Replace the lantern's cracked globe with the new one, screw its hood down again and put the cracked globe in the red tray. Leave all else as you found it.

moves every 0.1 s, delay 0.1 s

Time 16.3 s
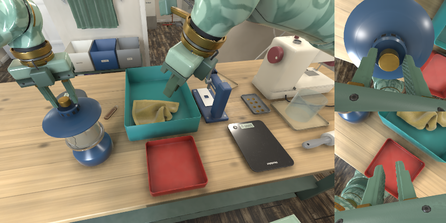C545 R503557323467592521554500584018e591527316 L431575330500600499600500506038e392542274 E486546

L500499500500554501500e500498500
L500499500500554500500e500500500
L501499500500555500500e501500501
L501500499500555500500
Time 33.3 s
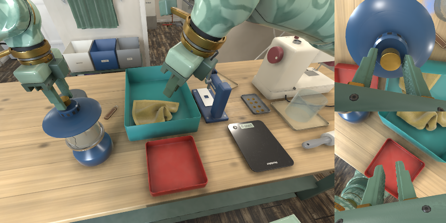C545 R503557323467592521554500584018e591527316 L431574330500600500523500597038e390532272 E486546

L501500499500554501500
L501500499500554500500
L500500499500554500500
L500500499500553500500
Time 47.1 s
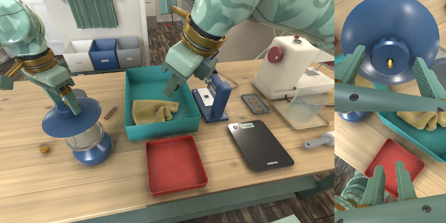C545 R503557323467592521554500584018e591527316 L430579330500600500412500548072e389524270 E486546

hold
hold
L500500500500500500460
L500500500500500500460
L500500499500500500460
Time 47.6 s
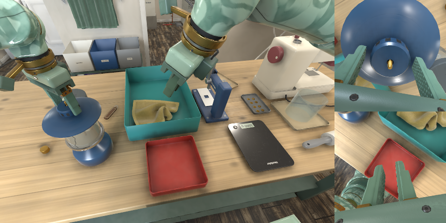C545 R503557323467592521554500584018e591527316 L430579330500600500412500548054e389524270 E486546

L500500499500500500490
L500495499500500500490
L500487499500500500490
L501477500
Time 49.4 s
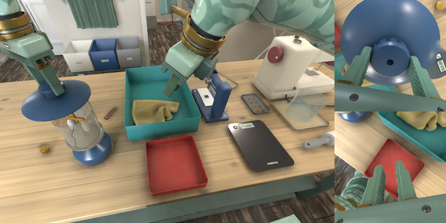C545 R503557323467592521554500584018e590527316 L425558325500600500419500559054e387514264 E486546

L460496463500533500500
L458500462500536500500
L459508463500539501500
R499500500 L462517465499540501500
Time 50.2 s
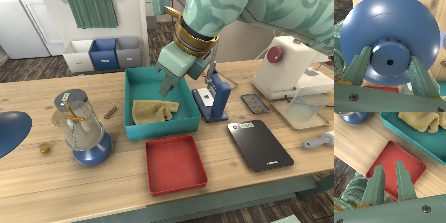C545 R497558324467592520553500585018e583527319 L397573300500600500511500599054e367535235 E486546

R456507512 L493554493500529500500
R453507512 L494554494500528500500
R452507512500499501500 L495553495500525500500e499518490
R452507513 L496551496500521500500
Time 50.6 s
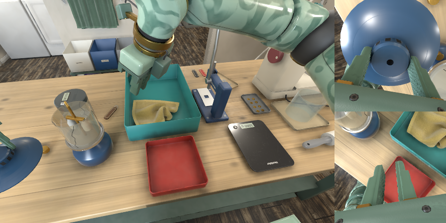C545 R478561330467592520552500585018e564527322 L394597297500600499551501586054e367546231 E486546

R453508513 L497547497501514500500
R452507513501499501500 L498545498501508500500
R452507513 L499541499
R453507513500499501500 L500538500500501500500
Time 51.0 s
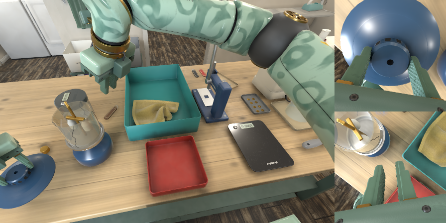C545 R454566337467592520551500586018e544529320 L393620296500600500567500574054e367553230 E486546

R456507512500499501500 L501529500
R461506510 L501519500
R471504507 L501511500
R481502505 L501507500
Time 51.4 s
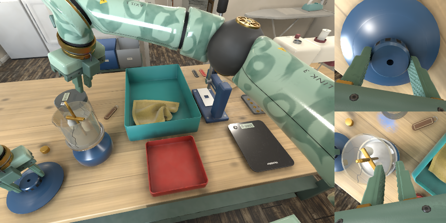C545 R439568341467592519550500587018e526529314 L393630296500600499567500574054e369557231 E486546

R491501503501499501500 L501503499
hold
R500500500500500500500
hold
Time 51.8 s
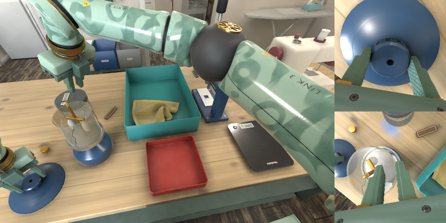C545 R435569342466592519549500587018e523530313 L393630296499600500567500574054e368557231 E486546

hold
R500508501 L501503499500500499518
R501518502
R501528502
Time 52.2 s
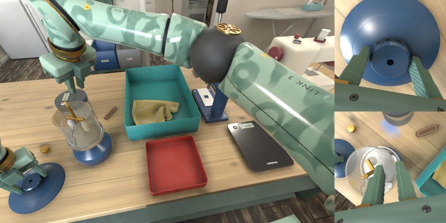C545 R435573342466592519549500587018e524532314 L393631296500600500567500574072e369558231 E486546

R502532501501501500500 L500498500500500500500
R502530501e501522502 L500490500
R501525500 L500480500
R500520500500500499500 L500468499
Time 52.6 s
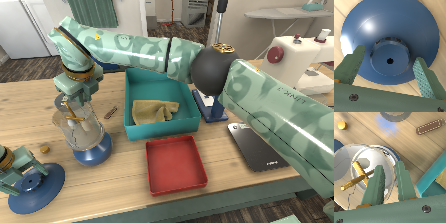C545 R436586343467592520550499587018e525541314 L393627296500600500567500574072e368556230 E486546

R500515500 L499458500501501501500
R501508499 L495454501503503504500
L492452502505504506500
L489452503507505507500
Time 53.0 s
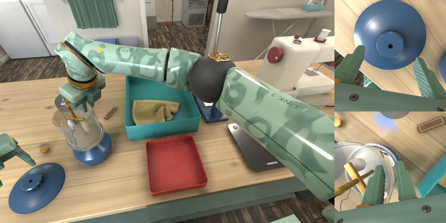C545 R436590343468592520550499587018e524543314 L390605297494600506570500571072e366549227 E486546

L487452504508506508500
L486452504509507509500
L486452505510507509500
L486452505510507509500
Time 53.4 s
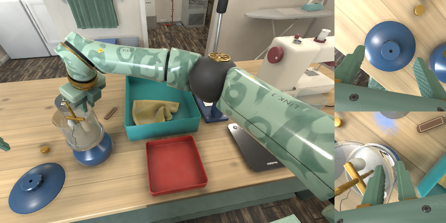C545 R436590343468592520550499587018e524543314 L385587299483597520576500564072e365543222 E486546

L487453505510507508500
L488456505509506507500
L489461504508505506500
L492470503507504505500
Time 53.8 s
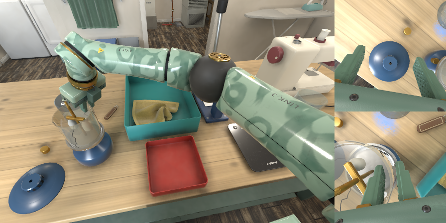C545 R436590343468592520550499587018e524543314 L379568301476591535582500557072e365539219 E486546

L495481502505503503500
L498491501
hold
hold
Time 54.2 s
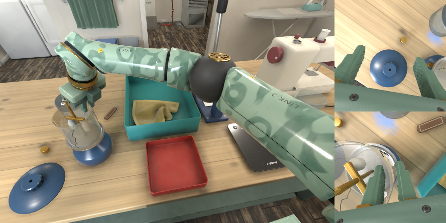C545 R436590343468592520550499587018e524543314 L378563302475588539584500555072e365538218 E486546

hold
hold
hold
L501500499
hold
R500499499
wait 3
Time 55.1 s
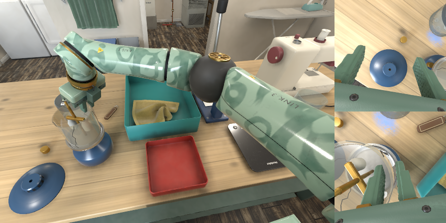C545 R436590343468592520550499587018e524543314 L378563302475588539584500555072e365538218 E486546

R501499500501500500482 L501499500500500501460
L501499500500500501460
R500500500500500500500 L501499499500500500469
L500500499
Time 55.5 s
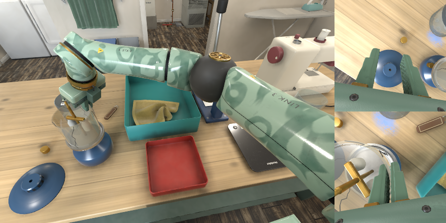C545 R436590343468592521550498587005e524543314 L378563302474588539584500555030e365538218 E486546

R500495499
R501488499
R501475499
R501462499
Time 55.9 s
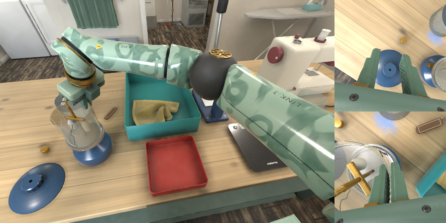C545 R436583343468592521550498587005e524539314 L378563301474588539584500555030e365538218 E486546

R500452499
R500446499
R500444499
R500444499
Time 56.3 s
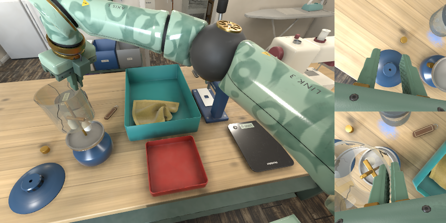C545 R436562343468592521550498586005e523526312 L378563302474588539584500555030e365538218 E486546

R507449500
R520457501
R536471502
R549487502e550499521
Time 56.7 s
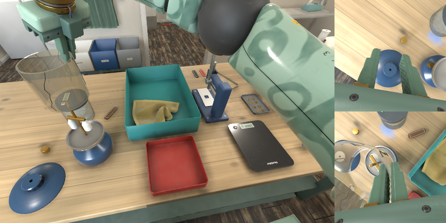C545 R444544343468592521550498586005e529515312 L378563302474588539584500555030e365538218 E486546

R556498503
R557502503499501500500
R557502502500504500500 L505499502
R557503502500507500500 L515499505500501500500
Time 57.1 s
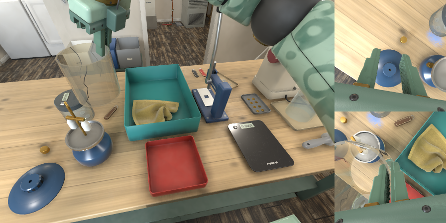C545 R471544344468592523553498584005e554517319 L380563302474588539584500555030e365538219 E486546

R558503503499510500500 L527498510500503500500e502495521
R558503504499512500500 L539498516500504500500
R558503503499515500500 L546499519500504500500
R558504503499517500500 L549500519500504500500
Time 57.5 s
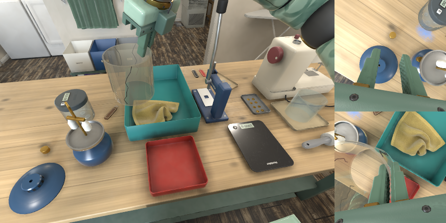C545 R492545346471592527566498575005e576519319 L394563308476588540586500550030e366537231 E486546

R557504503500517500500 L549499520500504500500
R558503503500517499500 L549498520500505500500
R558503503499517500500 L549498520500505500500
R558503503499518500500 L549499519500504500500
